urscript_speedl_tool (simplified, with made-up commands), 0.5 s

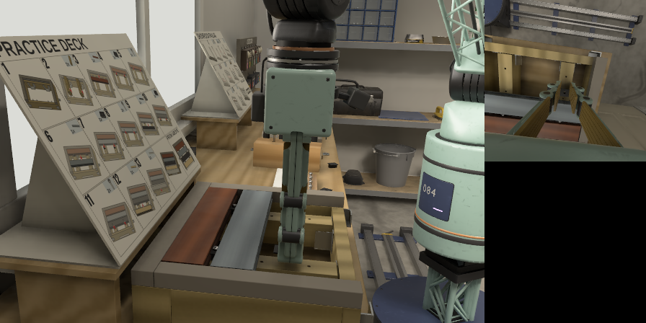R 77 286 590, 0 100 0, -15 0 -99, 23. Base. Camera 388, 1 28 96, 100 -3 0

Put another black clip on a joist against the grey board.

speedl(in_tool([-0.002, 0.000, 0.006, 0.00, 0.00, -0.01]), a=5)
rq_move(255)
set_base([0.000, 0.000, 0.000])
